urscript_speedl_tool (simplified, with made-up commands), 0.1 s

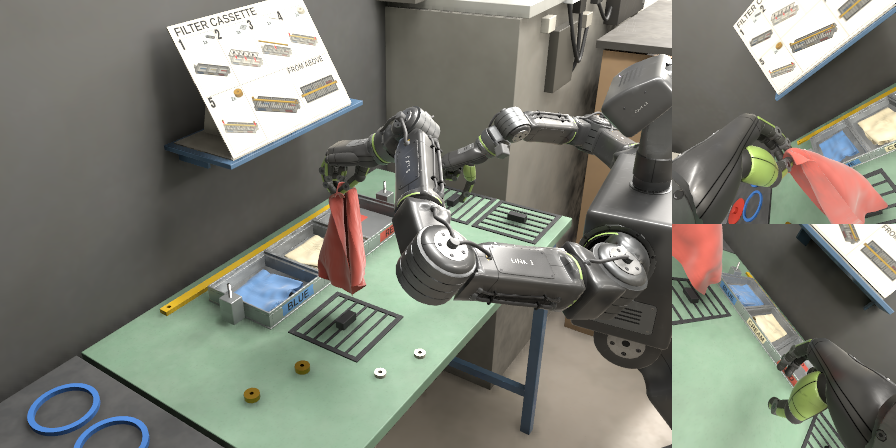R 242 731 1459, -14 99 3, -97 -15 20, 40, tips 15 20 125, 24 75 126, 6 74 126, -10 40 66, -22 39 60. L -19 562 1170, -29 94 17, 81 34 -48, 0, tips 16 -43 122, 24 -57 124, 5 -56 124, -10 -43 56, -22 -42 51. Base. Camera 915, -2 48 88, 100 5 0

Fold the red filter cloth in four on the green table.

right: speedl(in_tool([0.000, 0.000, 0.000, 0.00, 0.00, 0.00]), a=5)
right: rq_move(150)
right: set_thumb([0.000, 0.000, 0.000])
right: set_index([0.000, 0.000, 0.000])
right: set_middle([0.000, 0.000, 0.000])
right: set_ring([0.000, 0.000, 0.000])
right: set_little([0.000, 0.000, 0.000])
left: speedl(in_tool([0.000, 0.000, 0.000, 0.00, 0.00, 0.00]), a=5)
left: rq_move(255)
left: set_thumb([0.000, 0.000, 0.000])
left: set_index([0.000, 0.000, 0.000])
left: set_middle([0.000, 0.000, 0.000])
left: set_ring([0.000, 0.000, 0.000])
left: set_little([0.000, 0.000, 0.000])
set_base([-0.168, -0.148, 0.00])
